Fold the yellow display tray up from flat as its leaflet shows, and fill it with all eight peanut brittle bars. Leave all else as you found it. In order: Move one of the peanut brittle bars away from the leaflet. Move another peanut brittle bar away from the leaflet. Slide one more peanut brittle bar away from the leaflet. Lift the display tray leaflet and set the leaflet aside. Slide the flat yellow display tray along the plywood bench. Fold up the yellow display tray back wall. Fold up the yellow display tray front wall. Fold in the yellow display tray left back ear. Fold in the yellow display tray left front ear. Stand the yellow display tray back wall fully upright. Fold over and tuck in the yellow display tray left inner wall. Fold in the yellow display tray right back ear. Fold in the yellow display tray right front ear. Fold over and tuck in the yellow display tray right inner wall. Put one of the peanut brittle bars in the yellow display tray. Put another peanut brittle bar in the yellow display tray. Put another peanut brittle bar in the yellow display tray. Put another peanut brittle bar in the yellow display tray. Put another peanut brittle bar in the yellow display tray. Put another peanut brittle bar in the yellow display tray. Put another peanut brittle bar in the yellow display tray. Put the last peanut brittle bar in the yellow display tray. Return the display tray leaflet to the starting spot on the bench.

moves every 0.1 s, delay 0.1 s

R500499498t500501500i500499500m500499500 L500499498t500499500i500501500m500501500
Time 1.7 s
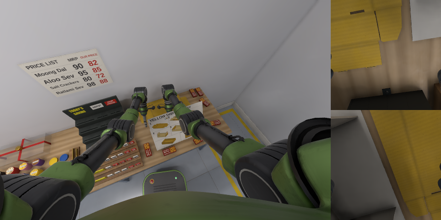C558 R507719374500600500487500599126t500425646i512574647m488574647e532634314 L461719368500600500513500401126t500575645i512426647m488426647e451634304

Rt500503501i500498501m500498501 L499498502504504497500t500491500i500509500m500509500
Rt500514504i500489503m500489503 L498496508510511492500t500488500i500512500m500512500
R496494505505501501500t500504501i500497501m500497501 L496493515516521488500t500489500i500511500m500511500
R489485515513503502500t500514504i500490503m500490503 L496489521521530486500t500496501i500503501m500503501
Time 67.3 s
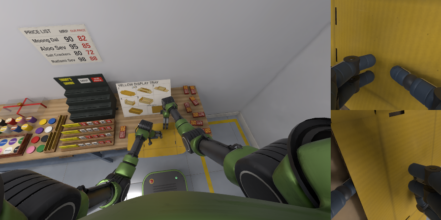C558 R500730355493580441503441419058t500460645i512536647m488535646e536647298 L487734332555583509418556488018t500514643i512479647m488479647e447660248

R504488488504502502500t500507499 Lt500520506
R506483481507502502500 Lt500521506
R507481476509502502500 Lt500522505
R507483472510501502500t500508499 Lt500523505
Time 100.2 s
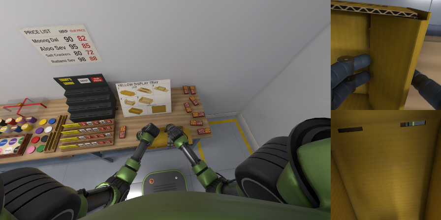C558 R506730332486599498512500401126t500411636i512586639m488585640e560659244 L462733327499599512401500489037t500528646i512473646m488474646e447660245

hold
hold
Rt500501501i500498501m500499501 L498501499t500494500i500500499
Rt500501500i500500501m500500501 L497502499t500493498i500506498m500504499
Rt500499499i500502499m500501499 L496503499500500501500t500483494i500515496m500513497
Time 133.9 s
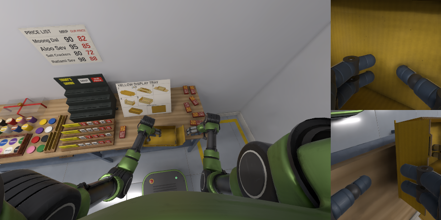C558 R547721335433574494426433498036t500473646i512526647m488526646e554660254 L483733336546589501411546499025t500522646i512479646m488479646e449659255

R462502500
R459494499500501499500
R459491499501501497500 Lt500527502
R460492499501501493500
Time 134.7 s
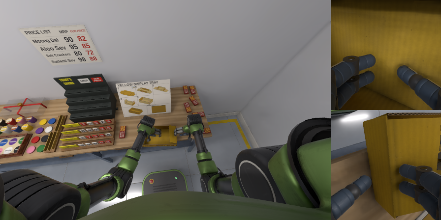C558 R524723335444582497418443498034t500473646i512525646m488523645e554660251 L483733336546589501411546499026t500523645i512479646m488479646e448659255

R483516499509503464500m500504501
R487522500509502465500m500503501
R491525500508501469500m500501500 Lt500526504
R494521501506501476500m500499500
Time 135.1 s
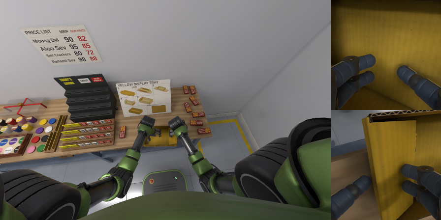C558 R519727334479598507402479498037t500473646i512527646m488527647e554660255 L484733336546589501411546499026t500523645i512479646m488479646e449659255

R497514501
hold
Ri500498501 Lt500526503
hold
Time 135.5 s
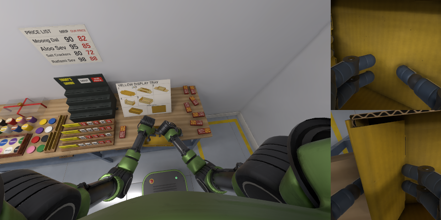C558 R518732334499599512400499498037t500473646i512527646m488527647e551660259 L484733336546589501411546499025t500522645i512479646m488479646e449659255

R500501500
hold
Rt500505500m500495500
R501503501499499500500i500499500m500494500
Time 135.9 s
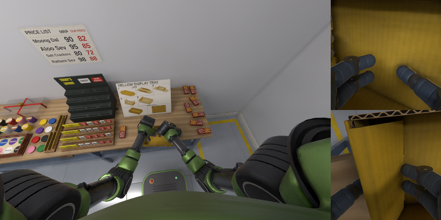C558 R518733334500599513400500498036t500473646i512526647m488526647e551660259 L484733336546589501411546499025t500522645i512479646m488479646e449659255

R503504502t500501500m500494500
R503505502500499499500t500506498i500494498m500495498
R502505501500500498500t500517493i500485495m500487495
R501504501500500497500t500526488i500478492m500479491
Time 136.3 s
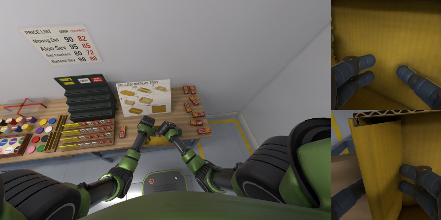C558 R519734334500599512400500497028t500478645i512524646m488522647e551660259 L484733336546589501411546499025t500522645i512479646m488479646e449659255

R500502501500500497500t500525488i500480493m500479492
R499501501t500525489i500482494
R499501501t500524489
R499501501i500486495
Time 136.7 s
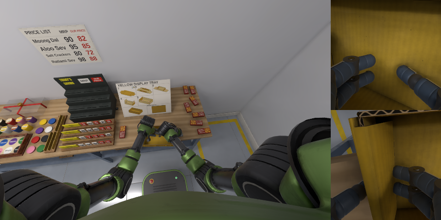C558 R519734334503599512400503497015t500483643i512516644m488514644e550660260 L483733336546589501411546499026t500522645i512479646m488479646e449659255

R499501500500500502500t500523489i500487495m500486495
Ri500489496m500488496 Lt500523503
R498499500500500503500t500519491
R499499500500500504500t500519491i500488496m500487495
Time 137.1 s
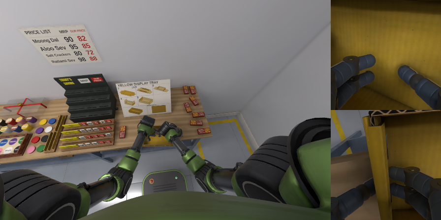C558 R520735334502599512400502497004t500489641i512510643m488509643e550660259 L483733336546589501411546499027t500524645i512479646m488479646e449659255

R499500500500500505500t500520490 Lt500522504
R500500500500500505500i500487495m500486494
R500500500500500504500t500520490 Lt500521504
R500500500500500504500
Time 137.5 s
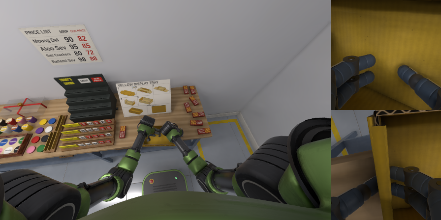C558 R520735334497599512400498497004t500489641i512510644m488510644e552660258 L483733336546589501411546499027t500523646i512479646m488479646e449659255

R500500500500499504500
R500500500
R501500501499500503500i500486494m500484493 Lt500521503
R501500501499500503500
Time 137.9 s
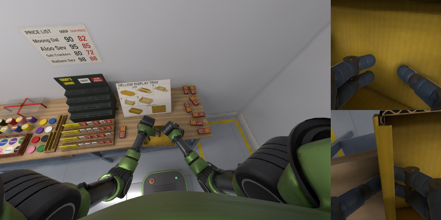C558 R521735334493599512400493497003t500490641i512510644m488510644e553660256 L483733336546589501411546499026t500523646i512479646m488479646e449659255

R501500500500500503500
R501500500500500502500t500518491i500485493m500483492
hold
hold
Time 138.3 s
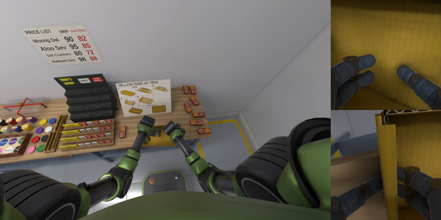C558 R521735335490599512401490497003t500490641i512511645m488511645e553660256 L483733336546589501411546499026t500523646i512479646m488479646e449659255

hold
Rt500513495i500488495m500488495 L500498497t500530501i500492500m500492500
Rt500508498i500492497m500492497 L500484497t500541498i500483500m500483500
Rt500505499i500494498m500494498 L500469498500501499500t500552493i500476500m500476500
R501501500t500503500i500495498m500495498 L502460499500504498500t500550489i500474500m500474500
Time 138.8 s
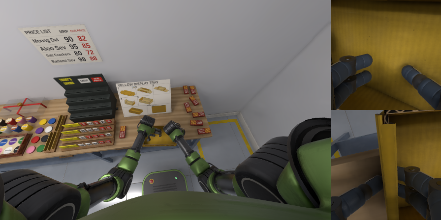C558 R521735334489599512401490497004t500490642i512511645m488511645e554660255 L484732336546589501411546499036t500529646i512475646m488475646e449659254

Rt500501500i500496498 L510458505502512495500t500518495
Rt500501500i500497498m500496498 L518462509503520492500t500489503
Rt500500501i500498499m500497499 L524469514505527490500t500478507
Rt500501500i500497499m500496499 L526475517506531489500t500482505
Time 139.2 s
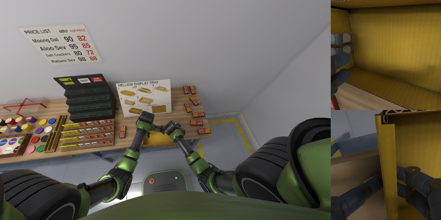C558 R521734334490599512401490497006t500489643i512512645m488512645e554660255 L486719337550587497414550510108t500573641i512447647m488447647e449659254

L526482518507532490500t500491502
L526486518509532490500
Rt500502500 L526491518510532490500
Ri500498500 L526495519511532490500t500499500
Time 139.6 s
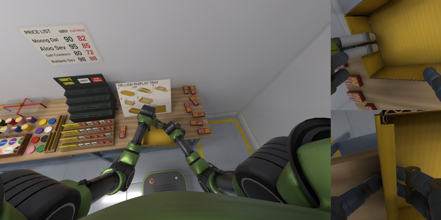C558 R521735334490599512401490497006t500488644i512512645m488512645e554660254 L495711342556581484430557542092t500556646i512446647m488446647e451657261

L527499520513531490500
L527504522514531490500
Ri500497499 L529509522515530490500
L529513523516529490500
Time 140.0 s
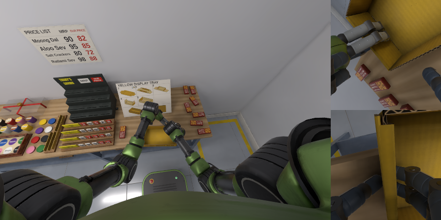C558 R521735334490599512401490497006t500488644i512512645m488512645e554660255 L503710348557578474453557568091t500555646i512446647m488446647e454655269

Rm500496499 L530515523518528490500
L530517522519526491500
L527517517517520494500
L522517509513513496500
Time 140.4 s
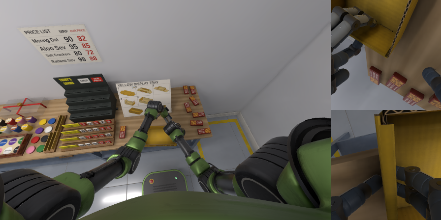C558 R521735334490599512401490497006t500488644i512512645m488512646e554660254 L514715357556577469491544590091t500555646i512446647m488446647e457651277

L518517501508507498500
L514516497
L508511496
L504506497
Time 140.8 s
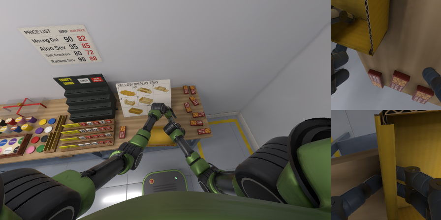C558 R521735334490599512401490497006t500488644i512512645m488512646e554660254 L521721359555578471503533594091t500555646i512446647m488446647e460650280

L501502498
hold
hold
hold
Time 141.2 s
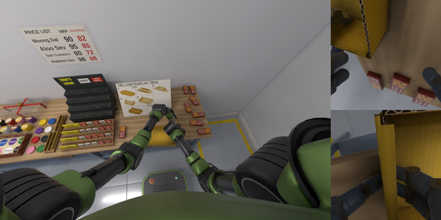C558 R521735334490599512401490497006t500488644i512512645m488512646e554660254 L522723358555578471503533594091t500555646i512446647m488446647e460650280

L500503499
L500506499
L500508498
L500508498
L499509497
